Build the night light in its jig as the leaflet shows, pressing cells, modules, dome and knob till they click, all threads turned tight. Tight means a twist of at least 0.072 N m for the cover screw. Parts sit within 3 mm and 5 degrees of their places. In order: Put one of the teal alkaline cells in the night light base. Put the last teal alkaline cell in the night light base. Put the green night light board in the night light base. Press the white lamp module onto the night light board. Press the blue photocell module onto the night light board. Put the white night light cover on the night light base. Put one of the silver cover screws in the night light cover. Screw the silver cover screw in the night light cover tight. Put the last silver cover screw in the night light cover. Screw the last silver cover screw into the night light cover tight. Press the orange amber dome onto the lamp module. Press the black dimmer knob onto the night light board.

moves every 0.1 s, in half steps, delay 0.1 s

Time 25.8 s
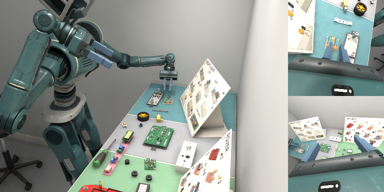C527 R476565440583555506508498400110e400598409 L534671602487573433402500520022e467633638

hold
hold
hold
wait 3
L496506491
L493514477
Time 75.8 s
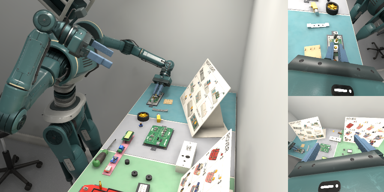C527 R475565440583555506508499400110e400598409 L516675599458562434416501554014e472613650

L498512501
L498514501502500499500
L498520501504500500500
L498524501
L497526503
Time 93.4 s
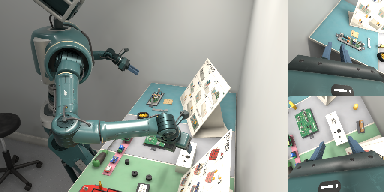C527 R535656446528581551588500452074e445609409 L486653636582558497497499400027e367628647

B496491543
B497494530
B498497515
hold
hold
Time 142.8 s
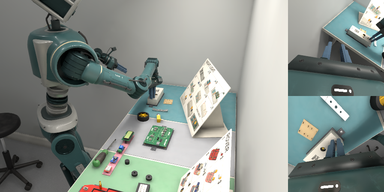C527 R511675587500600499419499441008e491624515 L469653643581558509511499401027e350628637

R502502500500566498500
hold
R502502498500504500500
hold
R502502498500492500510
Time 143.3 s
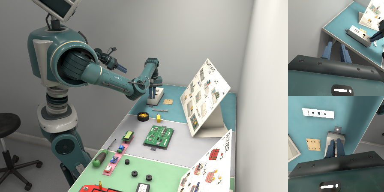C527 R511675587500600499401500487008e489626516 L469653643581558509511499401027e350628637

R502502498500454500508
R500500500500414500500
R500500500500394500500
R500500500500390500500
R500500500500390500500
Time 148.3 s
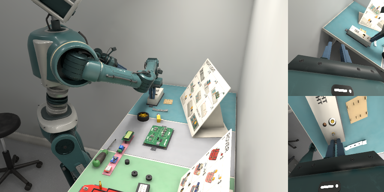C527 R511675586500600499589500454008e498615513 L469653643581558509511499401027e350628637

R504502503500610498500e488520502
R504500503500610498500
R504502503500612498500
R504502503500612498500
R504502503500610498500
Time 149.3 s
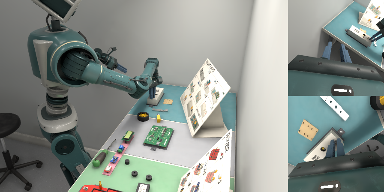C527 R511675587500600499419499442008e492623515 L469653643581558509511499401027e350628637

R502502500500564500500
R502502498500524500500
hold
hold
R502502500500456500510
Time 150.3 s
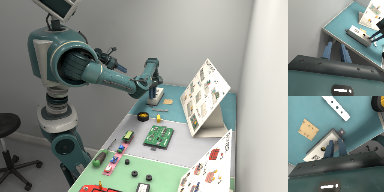C527 R512675587500600500434500425016e493622514 L469653643581558509511499401027e350628637

R500500500500390500500
R500500500500390500500
R500500500500390500500e506490499
R500500500500390500500
R500500500500390500500
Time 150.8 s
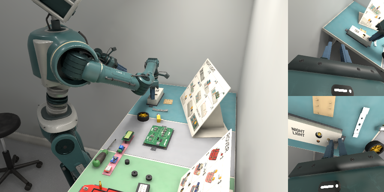C527 R512675587500600500529500404016e496618513 L469653643581558509511499401027e350628637

R500500500500388500500
R500500500500388500500
R500500500500390500500
R500500500500390500500
R500500500500390500500
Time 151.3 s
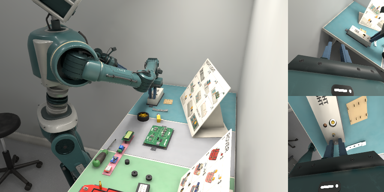C527 R512675587500600500597500475016e498614513 L469653643581558509511499401027e350628637

R500500500500390500500
R500500500500390500500
R500500500500388500500
R500500500500388500500e502496498
R500500500500390500500
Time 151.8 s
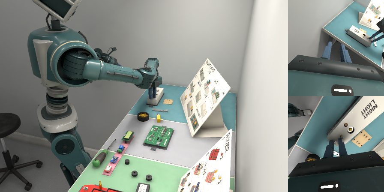C527 R512675587500600500573500569016e500610513 L469653643581558509511499401027e350628637

R500498500500390500500
R500498500500390500500
R500500500500390500500
R500500500500390500500
R500500500498390500500
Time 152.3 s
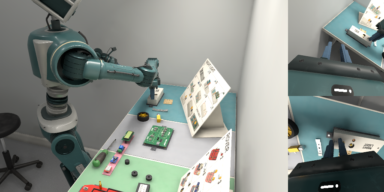C527 R511675587500600500480500598016e501608513 L469653643581558509511499401027e350628637

R500500500500390500500
R500500500500396500500
R500500500500434500500
hold
R500500500500496500500
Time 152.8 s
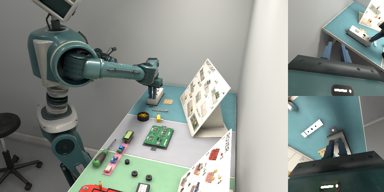C527 R512675587500600500412500547016e502605514 L469653643581558509511499401027e350628637

hold
hold
R500500500500546500484
R500500500500590500500
R500500500500610500500
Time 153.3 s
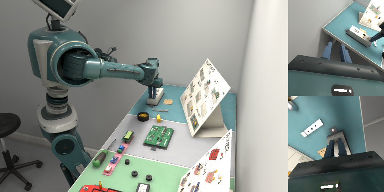C527 R512675587500600500417500556010e502606513 L469653643581558509511499401027e350628637

R500500500500610500500e494518497
R500500500500610500500
R498502500500610500500
R500502502500610500500
R500502502500610500500
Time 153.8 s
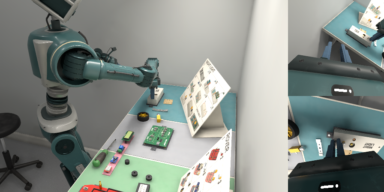C527 R512675587500600499503501600007e501609513 L469653643581558509511499401027e350628637

R500502500500612500500
R500502502502610500500
R500502502502610500500
R502502502500610500500
R502502502500612500500
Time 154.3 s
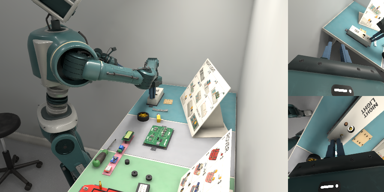C527 R511675586500600499586501551007e500611513 L469653643581558509511499401027e350628637

R502502502500612498500
R502502502502610498500e492520499
R504502503502610498500
R504502503500612500500
R504502503500610500500
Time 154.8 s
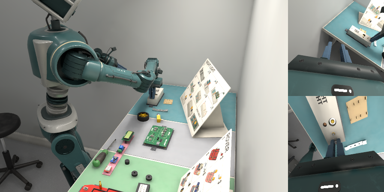C527 R511675586500600499589500454007e498615513 L469653643581558509511499401027e350628637

R504502503500610498500
R504502503500610498500
R504502503500612498500
R504502503500610498500
R504502501500610498500e486522502
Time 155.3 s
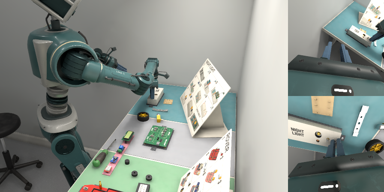C527 R511675587499600499507499400007e496618514 L469653643581558509511499401027e350628637

R504502501500610498500
R504502501500612500500
R504502501502612500500
R504502501500610498500
R502502500500602498500
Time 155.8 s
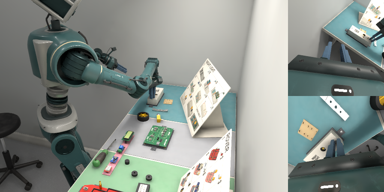C527 R511675587499600500419499441007e492623515 L469653643581558509511499401027e350628637

R502502500500566500500
R502502500500526500500
hold
hold
R502502500500456500510
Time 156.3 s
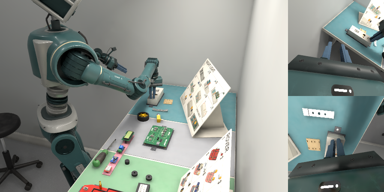C527 R511675587500600499401500487007e490625515 L469653643581558509511499401027e350628637

R502502500500414500508
R502502498500396500500
R500500500500396500500
R500500498500394500500e509490495
R500502500500394500500
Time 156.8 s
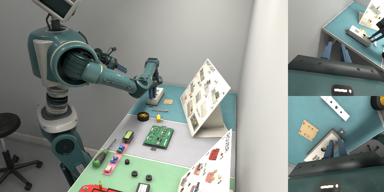C527 R512675587500600499432499427015e493622514 L469653643581558509511499401027e350628637

R500502500500394500500
R500502500500396500500
R500502498500396500500
R500502500500394500500
R500502500500394500500
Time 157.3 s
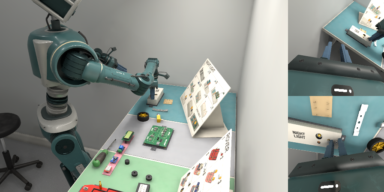C527 R511675587500600500521500402015e496618514 L469653643581558509511499401027e350628637

R500502500500396500500
R500502498500396500500
R500502500500394500500
R500502500500394500500
R500502500500394500500
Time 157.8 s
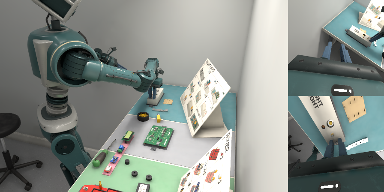C527 R511675587500600500593500462015e498614513 L469653643581558509511499401027e350628637

R502502500500396500500e502494498
R500502500500394500500
R500502498500394500500
R502502500500394500500
R502502500500396500500
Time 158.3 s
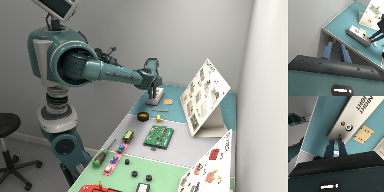C527 R511675587500600500584500555015e500611513 L469653643581558509511499401027e350628637

R500504500500404500500
R500504500500438500500
R500504500500476500500
hold
R500502500500500500500
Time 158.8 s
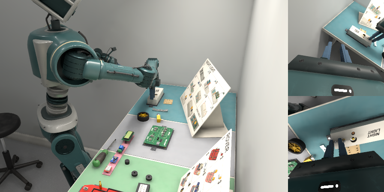C527 R511675587500600500532500595015e500609513 L469653643581558509511499401027e350628637

R500502500500508500485
R500502500500546500500
R500502500500588500500
R500502502500610500500
R500502502500612500500e492518501
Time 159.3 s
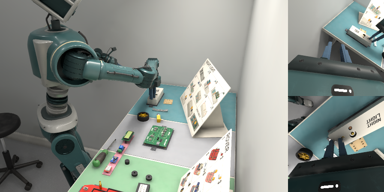C527 R512675587500600500568500574015e500610513 L469653643581558509511499401027e350628637

R500502500500614500500
R500502500500614500500
R502502500500614500500
R502502500500614500500
R502502500500612500500
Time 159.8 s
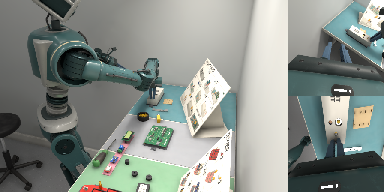C527 R511675587500600500598500480008e499613513 L469653643581558509511499401027e350628637

R502502500500614500500
R502502500500614500500e489520502
R502502500500614500500
R502502500500614500500
R500502500500614500500
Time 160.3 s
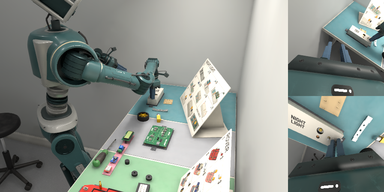C527 R511675587500600500533500406008e497617513 L469653643581558509511499401027e350628637

R500500500500612500500
R500500502500612500500
R500500502500612500500
R500500502500612500500e483522507
R502500502500614500500
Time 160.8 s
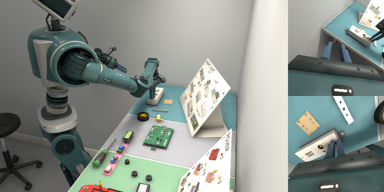C527 R511675586500600499436499423008e494621514 L469653643581558509511499401027e350628637

R502500502500606500500
R502500502500568498500
hold
hold
R502500500502500500500
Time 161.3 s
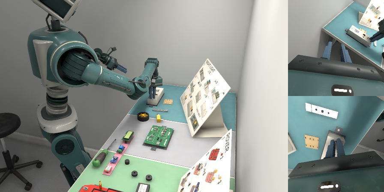C527 R511675587500600499404500473008e491625515 L469653643581558509511499401027e350628637

hold
hold
R502500500500458500510
R502500500500414500508
R502502500500394498500
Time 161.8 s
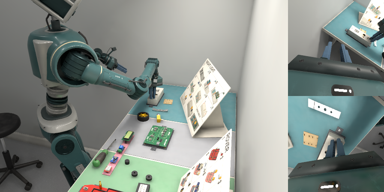C527 R511675587500600500411499454012e491624515 L469653643581558509511499401027e350628637

R500500502500394498500
R498500500500394500500
R500502500500396500500
R500502500500396500500
R502502498500396500500
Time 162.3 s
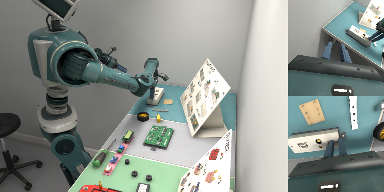C527 R511675587500600500487500401016e495620514 L469653643581558509511499401027e350628637

R500502498498394500500
R502502500500394500500e504490501
R500502502500394500500
R498502500500396500500
R498502500500394500500
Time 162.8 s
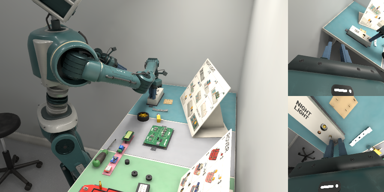C527 R512675587500600500574500433016e497616513 L469653643581558509511499401027e350628637

R500502498500402500500
R500502498500438500500
R502502498500476500500
hold
hold
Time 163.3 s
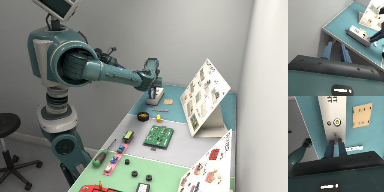C527 R511675587500600500599500484016e499613513 L469653643581558509511499401027e350628637

R502502500500546500484
R502502500500592500500
R500502500500612500500
R500502500500614500500e489520502
R500502500500616500500
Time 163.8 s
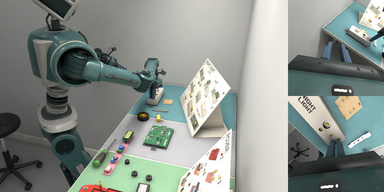C527 R512675587500600500571500429008e498615513 L469653643581558509511499401027e350628637

R500502500500614500500
R500502500500614500500
R500502502500614500500
R500502502500614500500
R500502502500612500500
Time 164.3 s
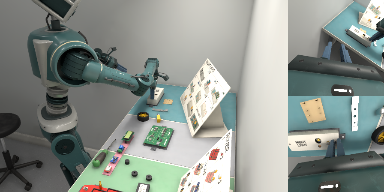C527 R511675587500600499475499403008e495619513 L469653643581558509511499401027e350628637

R502502502500612500500e483522505
R502502502500614500500
R502502502500614498500
R502502502500606498500
R502502502502568500500
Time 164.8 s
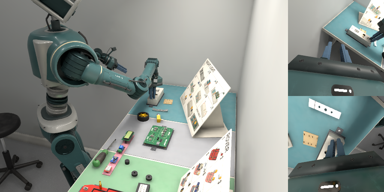C527 R511675587500600499404500471008e492624515 L469653643581558509511499401027e350628637

R502502502502526500500
hold
hold
R500500500500500500500
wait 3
R502502500500456500510
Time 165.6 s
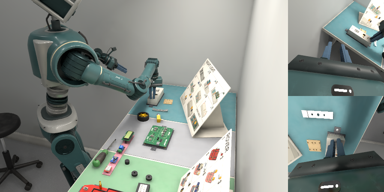C527 R511675587500600500400500491008e490625515 L469653643581558509511499401027e350628637

R502502500500412500508
R502502500500394500500
R500502502500392500500
R498502502500392500500
R498502502500390500500
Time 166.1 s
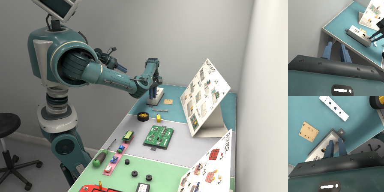C527 R512675586500600499430500429016e493622514 L469653643581558509511499401027e350628637

R498500502500392500500
R500500500500392500500
R502500498500392500500
R500500500500392500500
R500500500500392500500
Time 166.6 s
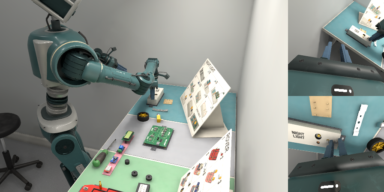C527 R512675587500600500521500402016e497617513 L469653643581558509511499401027e350628637

R500500500500392500500e504492499
R500500500500392500500
R500500500500392500500
R500500500500392500500
R500500500500400500500
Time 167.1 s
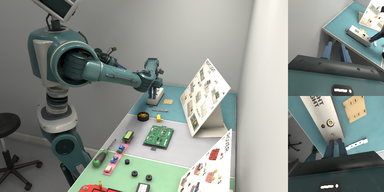C527 R511675587500600499594500465016e498614513 L469653643581558509511499401027e350628637

R500500500500436500500
R500500500500476500500
R500500500500496500500
hold
R500500500500500500484
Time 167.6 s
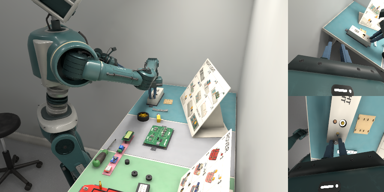C527 R511675587500600499599500513016e499612513 L469653643581558509511499401027e350628637

hold
hold
hold
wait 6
R502500500500504500500
R502500500500522500500
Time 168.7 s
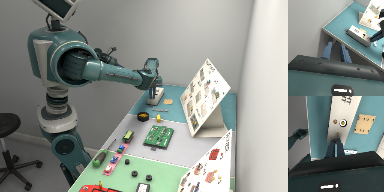C527 R511675587500600499599500512008e499612513 L469653643581558509511499401027e350628637

R502500500500540500500
R500500500500494500500
hold
hold
hold
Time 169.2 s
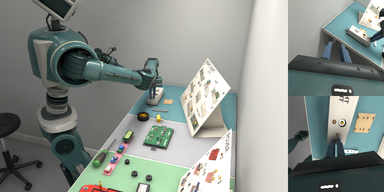C527 R511675587500600499600500509008e499612513 L469653643581558509511499401027e350628637

hold
R500500500500544500500
R500500500500592500500
R500500500500612500500
R502502500500614500500
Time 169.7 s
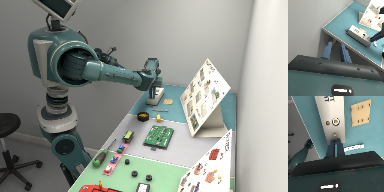C527 R511675587500600499594500467008e499613513 L469653643581558509511499401027e350628637

R500502500500614500500
R500500500498614500500
R500502500498614500500e488520502
R500502500500616500500
R500502500500614500500
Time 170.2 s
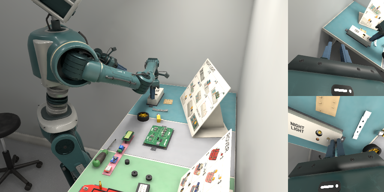C527 R511675587500600499520499402008e497617513 L469653643581558509511499401027e350628637

R500502500500614500500
R500502500500614500500
R500502502500606500500
R500502502500568500500
R502502502500526500500
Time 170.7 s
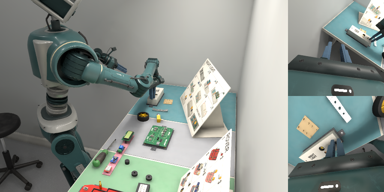C527 R511675586500600499429499429008e494621514 L469653643581558509511499401027e350628637

hold
hold
R500500500
hold
hold
hold
